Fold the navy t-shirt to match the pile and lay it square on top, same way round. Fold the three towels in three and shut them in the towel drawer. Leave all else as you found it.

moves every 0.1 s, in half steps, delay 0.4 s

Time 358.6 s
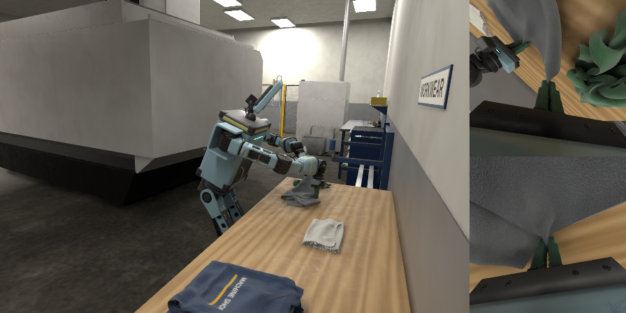C512 R632667702500600500554500584006e567604662 L632639753535570438533553578002e582600858

R491462495500510500500
R491464495500510500500
R494478497
R498492500
hold
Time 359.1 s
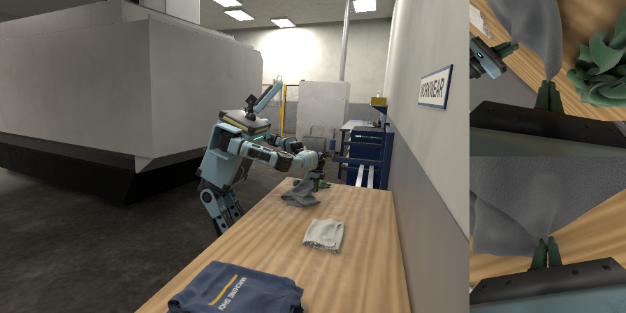C512 R630656701500600500562500578006e568599656 L632639753535570438533553578002e582600858

hold
hold
R495476491499504496500 L503482494504494502500
R490452481497508492500 L504464486505488505500
R487442472497508490500 L505456480505484505500
R487442472497508492500 L505456478507484505500
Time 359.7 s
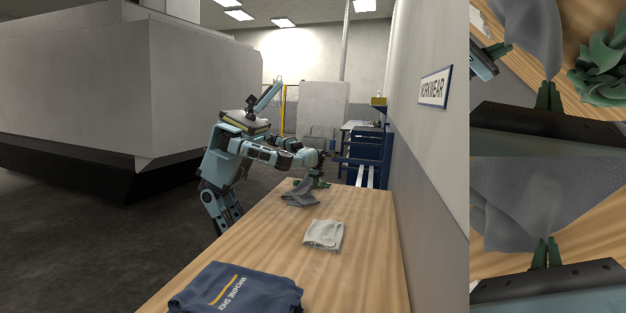C512 R629652700500600500565500576006e568597653 L632639753535570438533553578002e582600858

R487440472497508492500 L507454479507484505500
R487438472497508492500 L505454476507486505500
R488438468497508492500 L505452474506486503500
R488438466497508490500e488464464 L504450472508486503500
R488438468497508492500 L504448472507486505500
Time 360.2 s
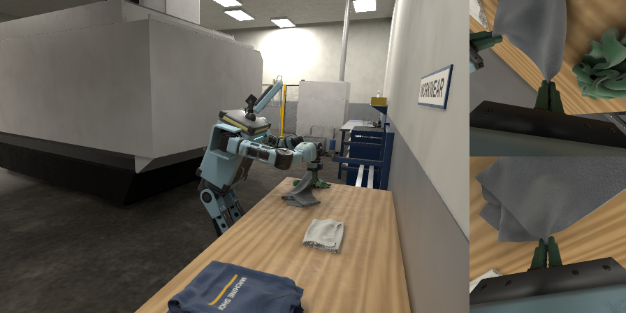C512 R626638694508600497569497572006e566593645 L633629749539574446522550584002e588607851

R488434466497508492500 L506446470505484505500e557498421
R488432464496508487500e484460466 L506444469504484502500e553494418
R487432460496510485500e477444459 L505442464502484500500e552470426
R487428456498510486500e475444460 L503436458502482500500e553442436
R488428454498510486500e472458464 L504436454502482500500e550428438
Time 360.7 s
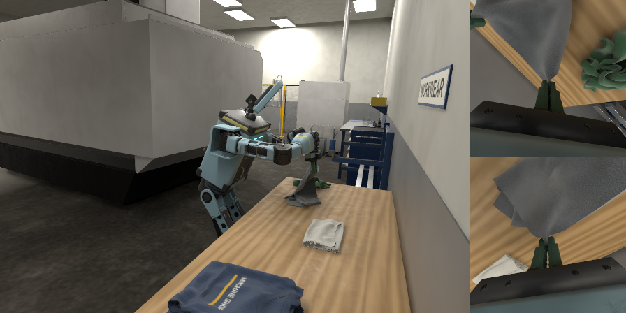C512 R622621686517598493574492567006e563584635 L635615742543579456508545589002e603610833

R490424452498510484500e468448464 L506432452500484500500e542420441
R490424450496510485500e464440465 L506432452500484500500e534418442
R490424450496510485500e466448469 L504432454500484498500e526414441
R492428453498510486500 L502434456500482498500e519410446
R494430455498510484500 L503436458500482500500e512410453
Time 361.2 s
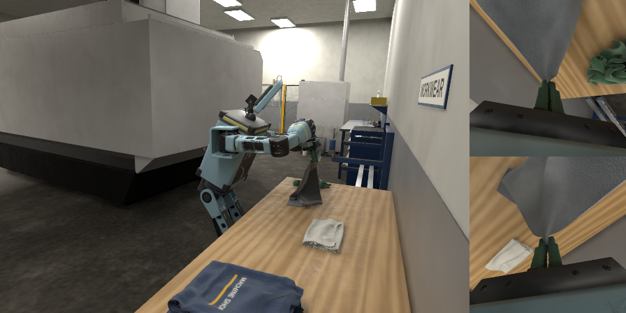C512 R619601674529595488578483560006e556572625 L637599731549580465494543590002e617600814

R493430457496510483500 L503436462500484500500e503410458
R495434461496506487500 L502440466500492498500e496414469
R495436463497504490500 L502440468499498496500e490418481
R494440465497502490500e468462486 L504444468497500496500e487426488
R496440465495502489500e465456487 L504444470497500496500e485428488
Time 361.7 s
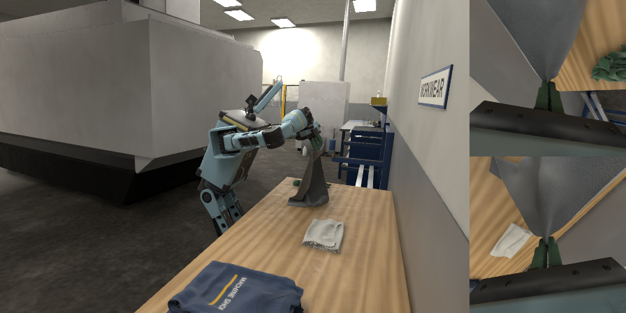C512 R616581661542589482580473553006e547560616 L638581718554580474479542588002e623576799

R496442467497502490500e471468490 L502444472499500496500e484438486
R496442467497502490500 L501444474499500496500e485452474
R496444467497502490500 L501448474499500496500e487464472
R498446469495502489500 L503448476499500496500
R498448471495502489500 L503450478499500496500
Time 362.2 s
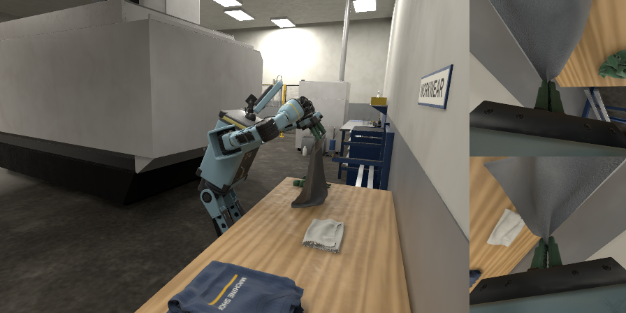C512 R615564651551583478578466552006e539550613 L640565710558578475478544587002e621554793

R498448471497502490500 L503450480
R500450472497502490500 L502450482499498496500
R501454474495504489500 L502454486497498496500
R500472484497502494500 L503474494
L504490501
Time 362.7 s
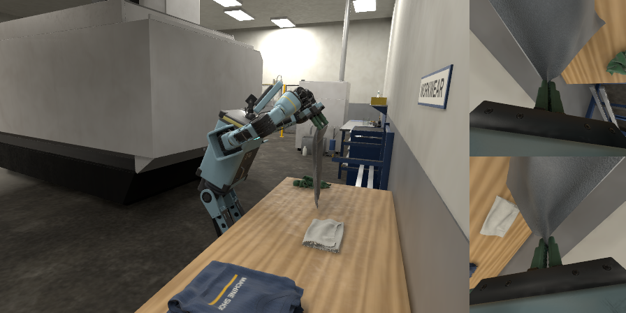C512 R614549643558577475576460552006e534545611 L640551703560575473481546586002e617543786

hold
hold
L501502504
hold
hold
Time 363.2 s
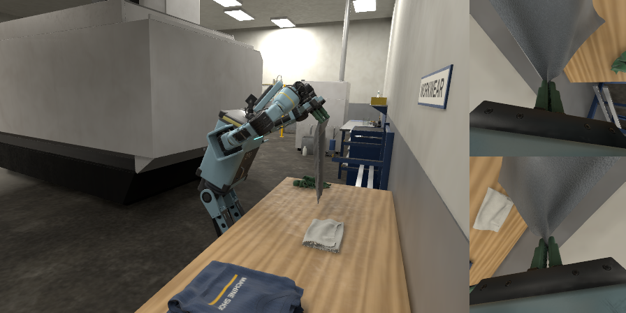C512 R614541640563573473573456552006e532543611 L640543700562573472481548586002e614539781

hold
hold
hold
hold
hold
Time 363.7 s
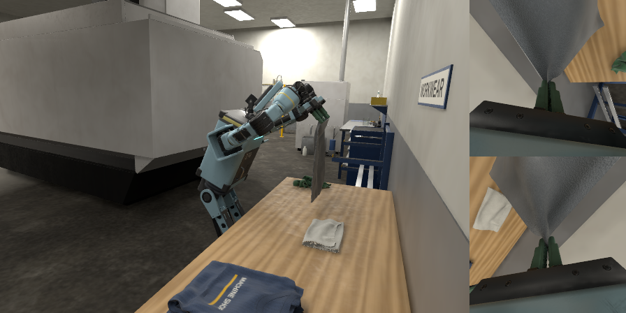C512 R614541640563573473573456552006e532543611 L640543700562573472481548586002e614539781

hold
hold
hold
hold
hold
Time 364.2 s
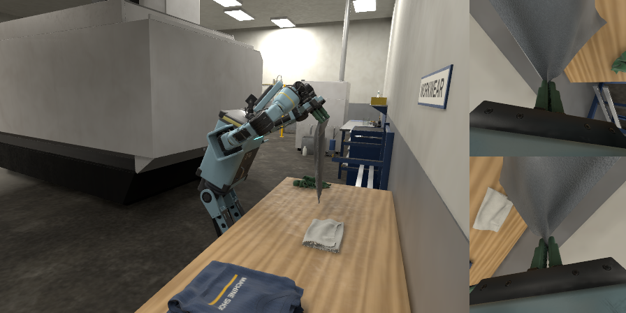C512 R614541640563573473573456552006e532543611 L640543700562573472481548586002e614539781

hold
hold
hold
hold
hold
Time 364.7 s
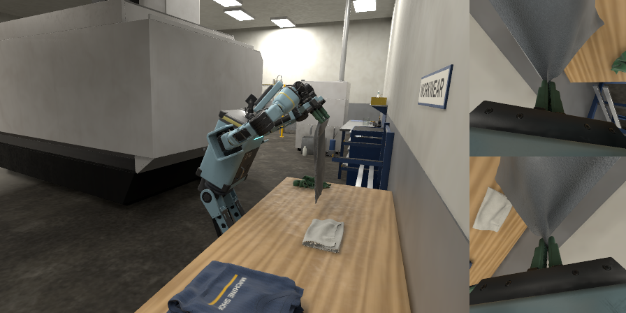C512 R614541640563573473573456552006e532543611 L640543700562573472481548586002e614539781

hold
hold
hold
hold
hold
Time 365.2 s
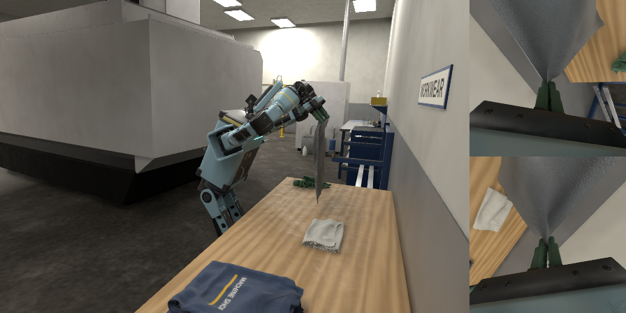C512 R614541640563573473573456552006e532543611 L640543700562573472481548586002e614539781

hold
hold
hold
hold
R520506486498502500500 L523506495500498498500
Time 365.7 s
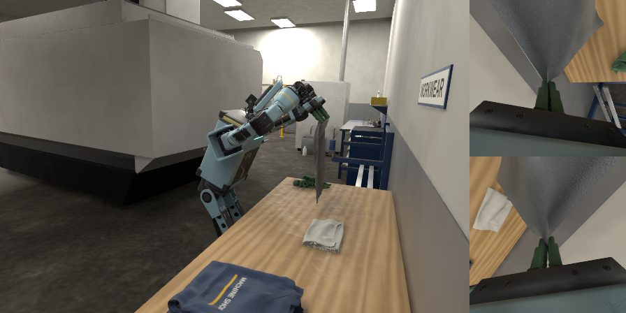C512 R614541640563573473573456552006e532543611 L640543700562573472481548586002e614539781

R539510477498502498500 L544510487501498496500
R547514476498500498500 L552512485
R545512476498500498500 L550510484499500496500
R541512477496502498500 L548512488
R537512479497502496500 L546512490499498496500
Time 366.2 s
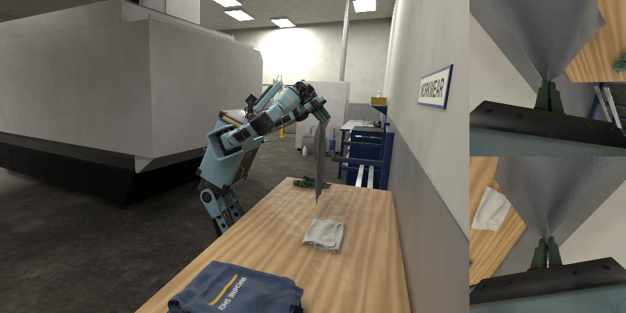C512 R617542638563573473573456552006e532543611 L643543698563573472482549585002e614539781

R537514479 L542512489
R535514476498502498500 L540514489499498496500
R533516478498502498500e507502505 L539514491
R533516480496500498500e509504505 L539514493
R531514480496500498500e513510506 L539516495501496496500
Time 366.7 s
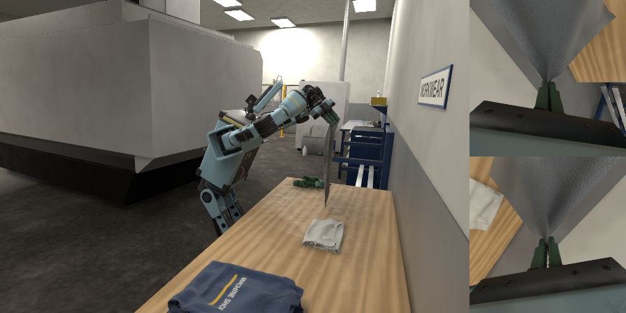C512 R628544633565570472572454553006e537546613 L655546694564571471484550585002e615542777

R531518480498502498490e513512506 L539518493499496496500
R531518480498502498500e511510505 L537518493
R529520480496502498500e513508506 L535518494501498496500
R525518481 L533516496
R520516482498502498500 L528516500
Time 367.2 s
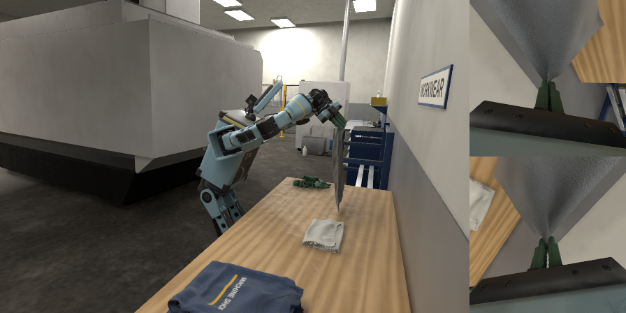C512 R638548629567569472570453553006e540548614 L665550690566569470485551584002e616545773

R514516486498502498500 L522516501499496496500
R507512489496502498500 L516512504
R503510490 L511508507
R499508492 L507506509
R499506494 L505506509
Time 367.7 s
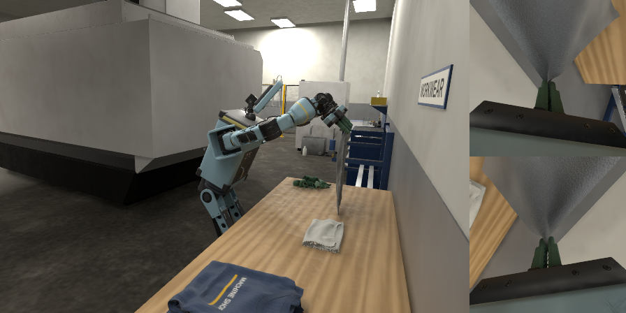C512 R645552625568567471569452554004e543550616 L672554687567567469486552584002e616548771

R499506494 L507506509
R499508492 L507506509
R497510492 L505508509
R495512493 L503512508
R491516495 L501516510
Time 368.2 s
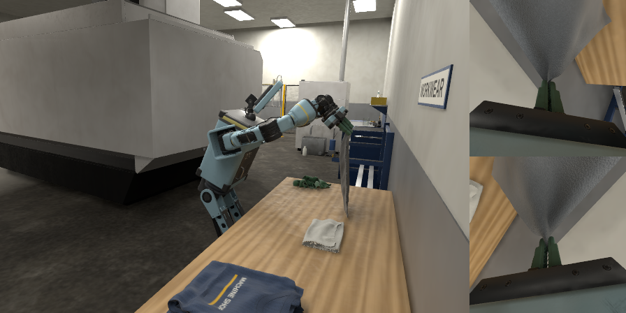C512 R646554625569566471569452554004e543551616 L673555686568566469487553584002e617549771

R486522498 L494522513
R482528500 L490526517
R477530503 L488530519
R475532503 L484530518
R473534503 L481532520e507508525
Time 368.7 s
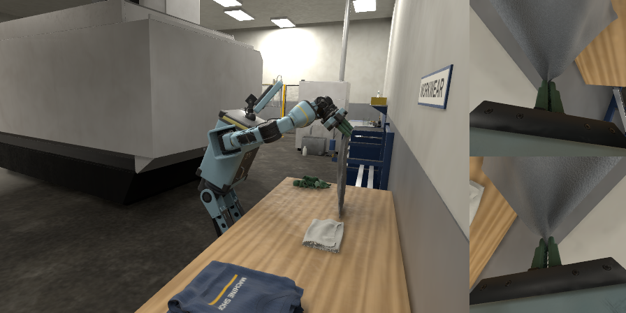C512 R645556625569566470569452554004e543553614 L672558686568566469487553584002e618550772

R473534503500502502500 L481532520
R471532506501502504500 L481530522502496502500
R469534506501502506500 L477532521503498504500
R467534508503502508500 L475532523505498507500
R463534507503502510500 L473534523505496507500
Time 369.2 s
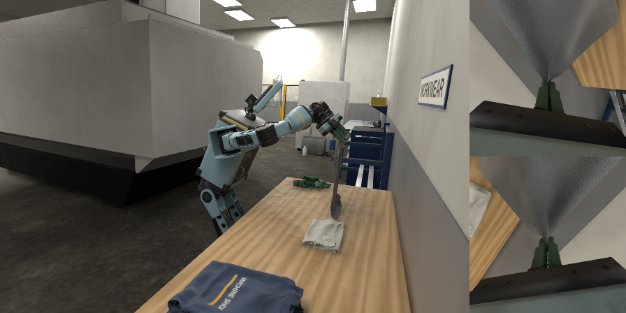C512 R639564628569566470569452554004e539557610 L666566689568566469487553584002e620554777

R461534509501502510500 L469534524505496507500
R458536511503502508500e480504485 L466534526505496507500
R458536511503502508500 L466534526505496509500
R459536509501502510500 L466536526505496509500
R459536509501502510500 L468536526505496507500
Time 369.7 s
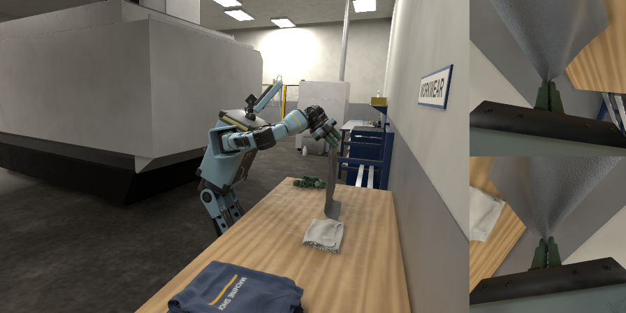C512 R631572631566570472571454553004e535560606 L658574693565570470484551585002e621557781

R458538511503502510500 L469538524505498507500e502508514
R458538511503504510500 L469538524505498509500
R458540511503504510500 L468538526507496509500
R460540511502502512500 L468540526507496509500
R459542509502502512500 L467540524507496511500
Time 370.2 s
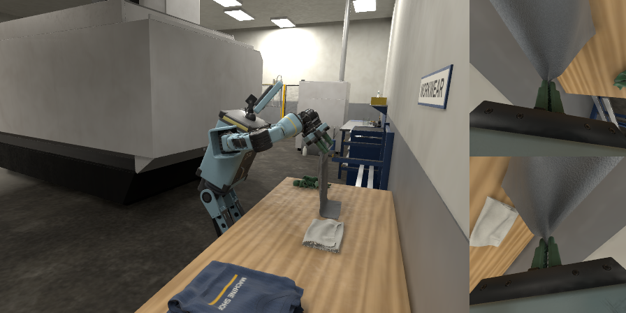C512 R620581636561575475574458552004e531562603 L647583697560575472481547586002e622560785

R459542509502502512500 L467540524507496511500
R458542511502502514500 L467540524507498509500
R458542511504502515500 L466542526507498509500
R458542511502502512500 L466542526507496511500
R458542511502502512500 L467542524509496511500
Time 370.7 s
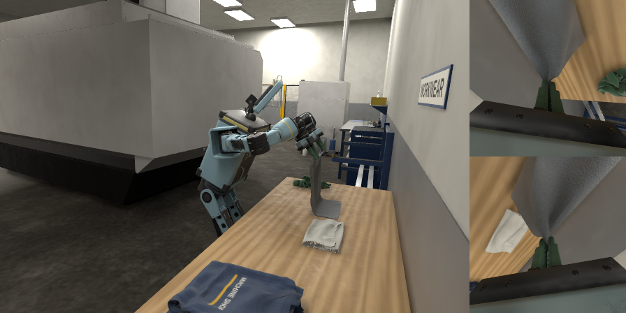C512 R610591641554581478578462550004e527566601 L637593702552582475477542588002e623564788

R461542509502502512500 L469542524509496509500
R461542509502502512500e491510495 L469542522507498509500
R461542509502502514500e493508495 L471542522507498509500e501512508
R463542509502502514500e494510497 L471540522509498511500
R463542509502502514500 L471540522509498511500
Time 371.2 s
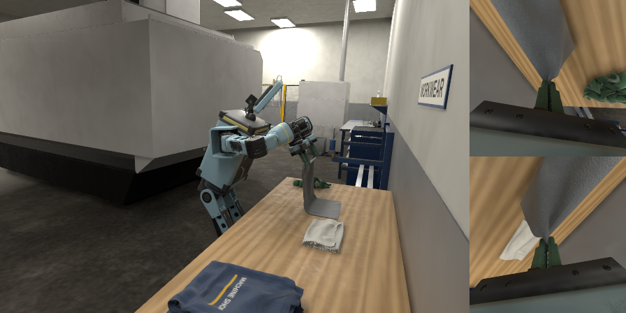C512 R600602645546587482581467549004e525570599 L627603706544587479473535590002e623569790

R463540509504502515500 L471540522509496511500
R463542507504502517500 L473542523508496513500
R465540508502500516500 L473540521508498513500
R464540510502500516500 L473540521509498511500
R465538508502502514500 L473540523509498511500
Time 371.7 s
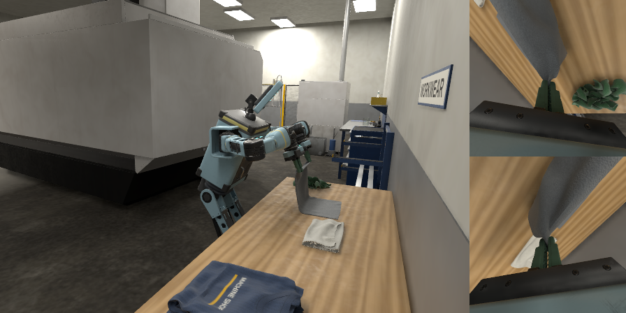C512 R591612649537592485584474547004e523573598 L618614710535592483470528591002e624573791

R465538508504502515500 L473538521509498511500
R467538508504500515500 L475538521509498511500
R467540508502500514500 L475538519509498511500
R467540508502500516500 L475540519509498511500
R469536506502500514500 L477536519509500511500
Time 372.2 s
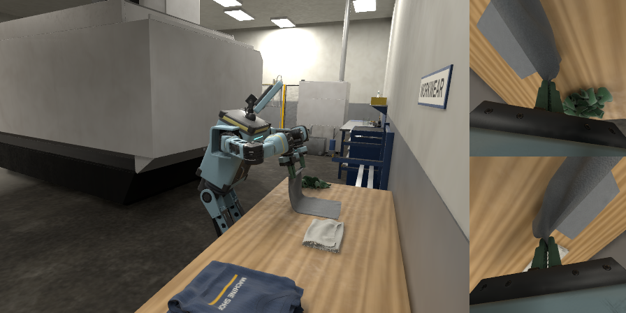C512 R583622653526596490587481546004e522577597 L609624714524596488467520592002e624579791

R480522501501500510500 L486524516507500507500
hold
R495504495
hold
hold
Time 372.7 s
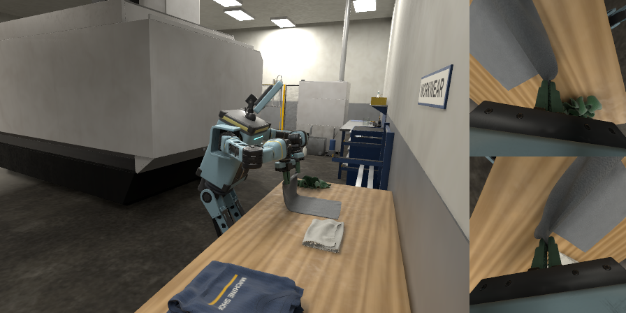C512 R575631656516599495588488545004e521582597 L602633717513599492465512593002e623585792

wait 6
R503508490 L512508504
R512514487 L520514499
R518518486 L525516497
R520518484 L525518497
R518520484e508500503 L525520495
R518522484 L527520495
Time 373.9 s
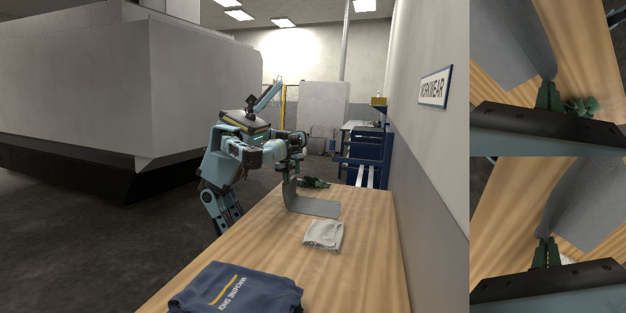C512 R576632655515599495588489545004e521582597 L603634717513599492465512593002e623585792

R522522483 L529522496504498501500
R524524483498502504500 L529524496
R524528483 L531528494
R526530483498500504500 L533530494504500501500
R526532483 L533530494
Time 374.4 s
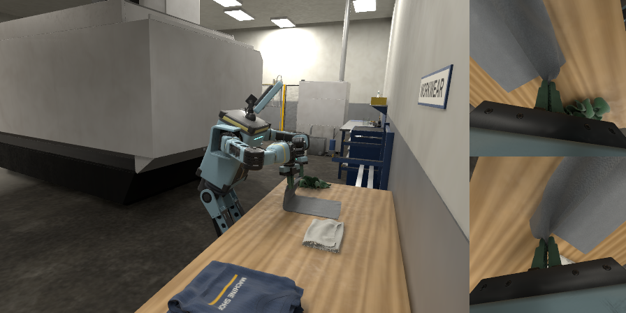C512 R582637653515599495588489545004e523584598 L609638714513599493465512593002e623588791

R527532481499500504500 L533530494504498501500
R522534483 L529532496504498501500
R520534484498500504500 L527532497504498501500
R516532486497500506500 L524532499504500502500
R514532488 L522532499504500502500
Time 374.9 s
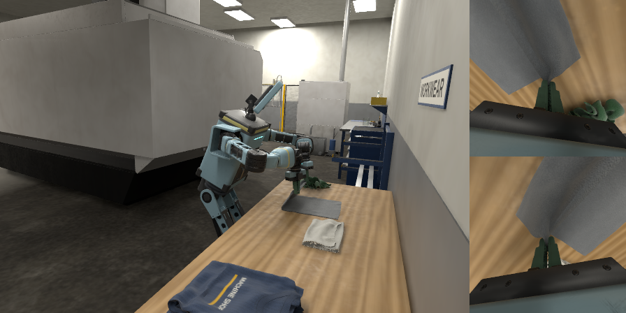C512 R590643649513599496589490545004e526587600 L617645710512599493465510593002e623591789

R512532487499500506500 L520532501506498503500
R512532487 L518532500
R511532489499500506500 L518532500504498502500e497506492
R509534489 L518532502504500502500
R509532489499502506500 L516532502504500502500
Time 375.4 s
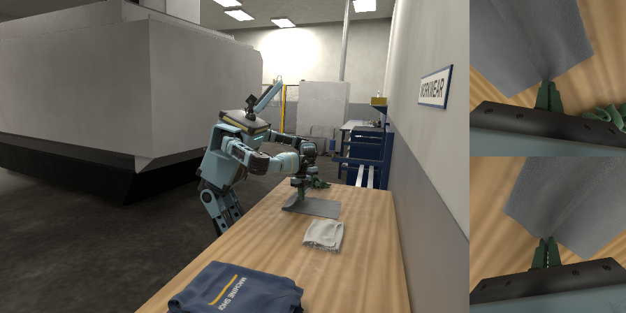C512 R596652647511599497589492545004e529591602 L623653708509599494465509593002e622594787

R507534491 L514534502506500503500
R505534491499500506500 L512532504
R501532492 L509530505504498501500
R499520494 L507520507504498501500
hold
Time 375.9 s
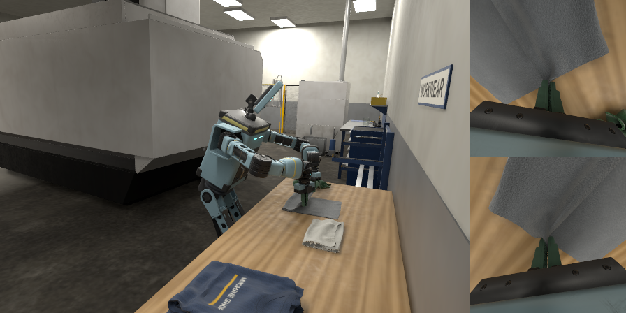C512 R600659645507600498589494545004e532594605 L627661706506600495465506593002e621597784

hold
hold
R495506495498500504510 L503506508504500501511
R495506493498500504524 L503506508504500501525
hold
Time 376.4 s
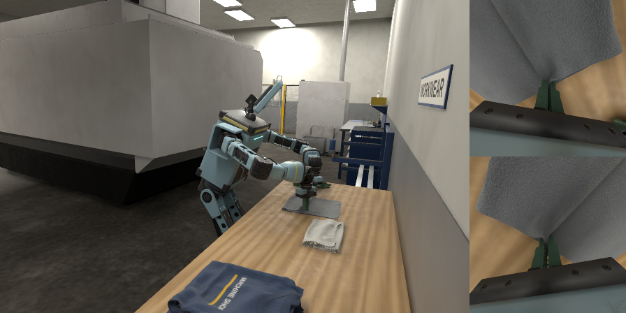C512 R602665644506600499589495545004e533597606 L628666705504600497464505593002e620600782

R498502502 L498502502
hold
R500502502500500500514 L500502500500500500514
hold
hold
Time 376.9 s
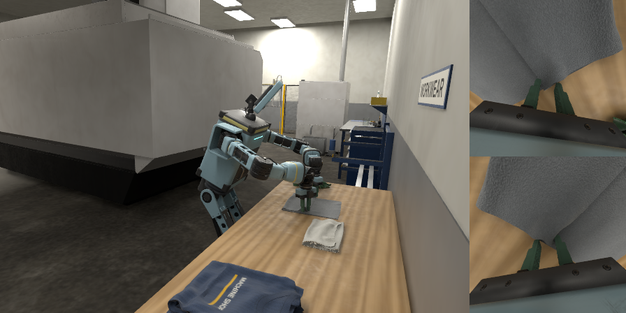C512 R601666643504600498589497545028e533597606 L629667706504600498464503593027e620600782

hold
R500498500500500500504 L500498500500500500504
R502492498 L502492500
R504484499502500502504 L504484501500500502504
R504476497 L506474499
R509470495500500502500e508478499 L508468497502500502500
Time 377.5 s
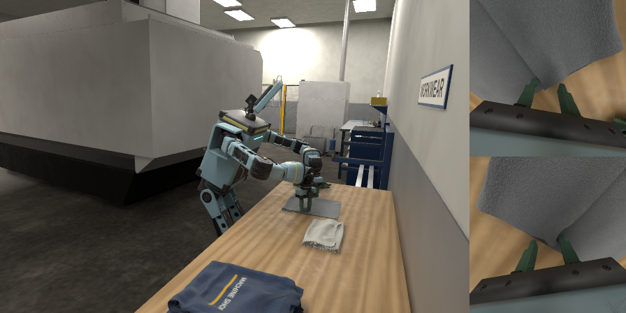C512 R601666643504600498589497545042e533597606 L629667706504600498464503593041e620600782

R515466492500500502500 L513466494502500502500
R522466489501500504500 L521466491502500502503
R534464484 L534466488501500504500
R545462482502500502504 L543464481
R553460479502500502500 L549460476502500502500
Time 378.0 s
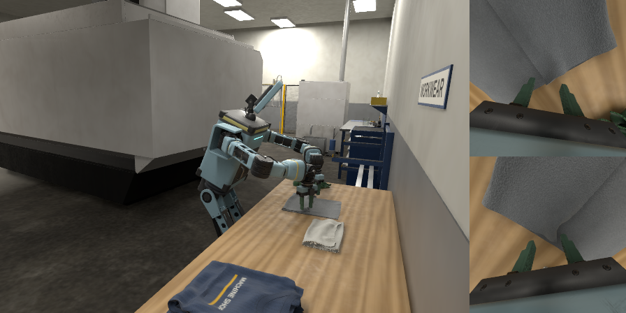C512 R602661642503600499589498545050e534594606 L630662706503600499464502593049e621598782

R553462477 L551460476502500502500
R534476484 L532474484
R511492495
L500500500
R500498500500500500500
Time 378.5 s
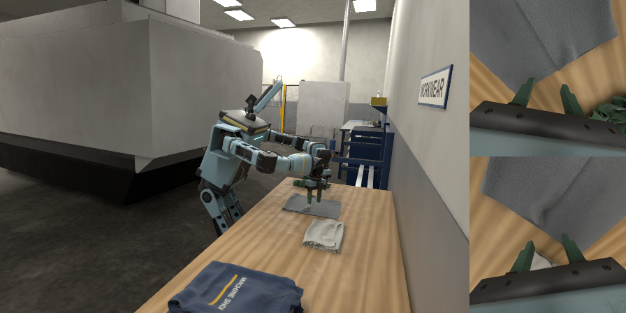C512 R612651638500600500589500545054e541590610 L640652702500600500464500593052e621592775

hold
hold
B501500500
B510500500
B525500499
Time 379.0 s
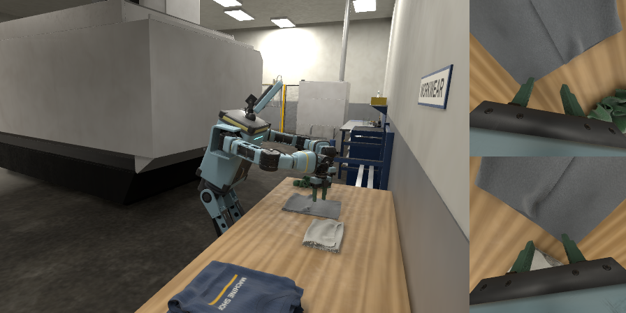C512 R617647636500600500589500545054e544588612 L645649700500600500464500593052e621590772

L506504497 B537499499
B541499499
B533500500
B517500500
hold
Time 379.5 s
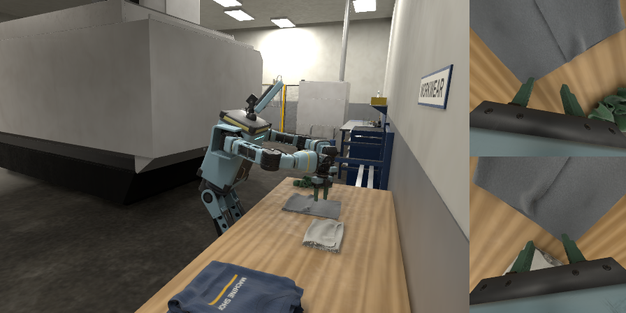C512 R620646635501600500589499545054e548588610 L648648698501600500464500593052e625590770

R491494505
hold
hold
hold
hold
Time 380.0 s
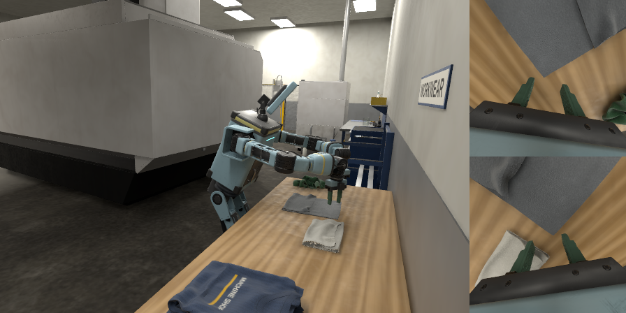C512 R634648628500600500589500545054e560588604 L662649692500600500464500593052e638590764

hold
R508524497500504500500 L506526499
R521550495500506500500 L515550496
R523560493500506500500 L517558494
R519550494498508500500 L515550496
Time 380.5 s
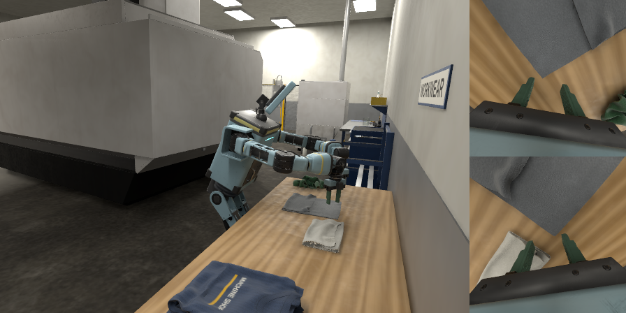C512 R633648628500600500589500545054e560588604 L661649692500600500464500593052e637590764

R511544495498508500500 L508546497
R508538497500506498500 L504540499
R504532499500504498500 L504532499
R502528500 L500528500
R500526500 L500524500
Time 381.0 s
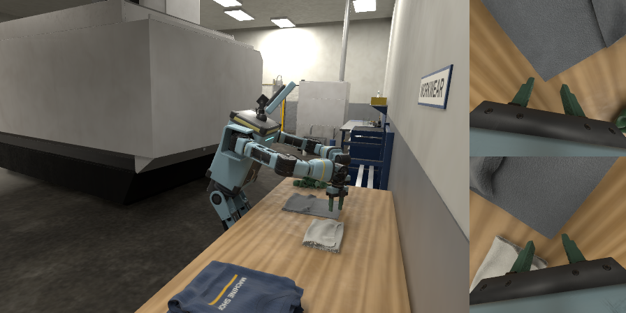C512 R637659627499600500592500540054e563594608 L664660691500600500464500593052e635596761

R498524500 L500522500
R500516500 L500518500
R500512500 L500514500500498500500
R500512500
R500512500 L502506500
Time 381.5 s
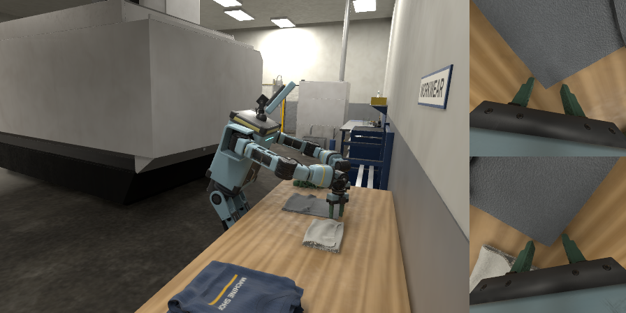C512 R638668627500600500593500537054e564598611 L665669691500600500464500593052e634600759

hold
hold
R500508500500500502492 L502504500500500500494
R500506500500500502490 L502504500500500500490
R500504500500500500490
R498504498498500500497
